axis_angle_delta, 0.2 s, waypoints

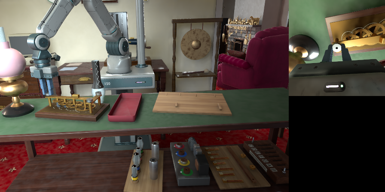R 462 -301 96, 0 0 -100, 34 94 0, 23. Base. Camera 1424 98 398, -94 4 -33, 5 100 -3

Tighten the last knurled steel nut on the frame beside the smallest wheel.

position: 0.0 0.0 -0.3; rotation: 0.00 0.00 -1.00 25.9; gripper: 0.0
base: 0.0 0.0 0.0
